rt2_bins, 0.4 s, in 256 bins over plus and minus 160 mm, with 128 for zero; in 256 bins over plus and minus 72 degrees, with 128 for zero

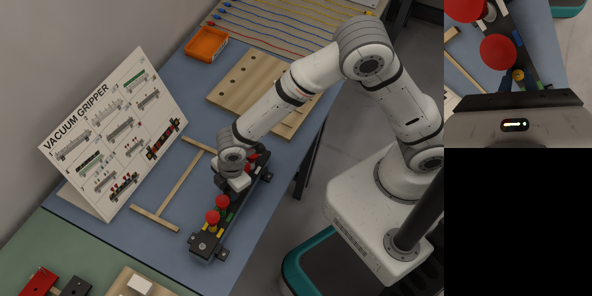R 292 419 77, 0 0 -100, -100 -10 0, 24. Base. Camera -238 788 1177, 49 -32 -81, -54 -84 0

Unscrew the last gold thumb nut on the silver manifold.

0 128 128 128 128 128 197 255 128 128 128
